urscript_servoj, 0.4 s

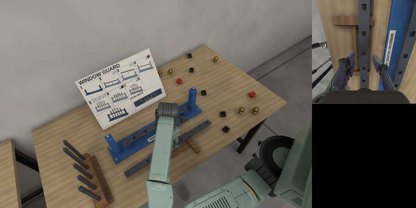R joints -70 94 83 130 83 93 49, 591 28 81, 0 0 -100, 94 -34 0, 48. Torso joints 597. Base. Camera 350 318 874, 43 -42 -80, -78 -62 -9
servoj([-1.2158, 1.6382, 1.4498, 2.2660, 1.4421, 1.6188, 0.8576])
rq_move(153)
set_torso([0.597])
set_base([0.000, 0.000, 0.0000])

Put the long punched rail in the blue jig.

servoj([-1.2170, 1.5876, 1.5652, 2.2768, 1.5540, 1.5626, 0.8555])
set_base([0.000, 0.000, -0.0001])
